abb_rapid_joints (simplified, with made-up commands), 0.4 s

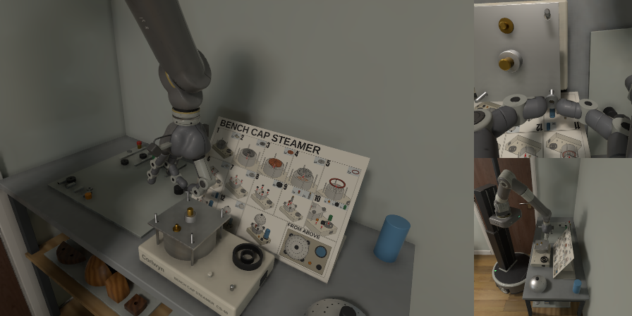R joints 30 37 41 119 -51 45 -83, 524 38 948, 0 0 -100, -32 95 0, 10, tips 0 -19 158, 30 101 174, 0 14 159, -30 100 174. Torso joints 834. Base. Camera 282 -511 1342, 51 73 -45, 84 -54 7
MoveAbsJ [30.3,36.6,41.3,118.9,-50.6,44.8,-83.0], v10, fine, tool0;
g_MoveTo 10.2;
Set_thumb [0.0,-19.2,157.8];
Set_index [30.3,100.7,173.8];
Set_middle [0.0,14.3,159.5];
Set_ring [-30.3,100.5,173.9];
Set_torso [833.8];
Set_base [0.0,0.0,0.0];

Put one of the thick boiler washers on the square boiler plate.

MoveAbsJ [29.6,37.5,40.3,118.8,-51.2,43.8,-82.0], v30, fine, tool0;
g_MoveTo 0.0;
Set_thumb [0.0,-17.1,156.7];
Set_index [30.3,100.4,174.0];
Set_middle [0.0,9.9,157.5];
Set_ring [-30.3,100.4,174.0];
Set_base [0.1,0.0,0.0];
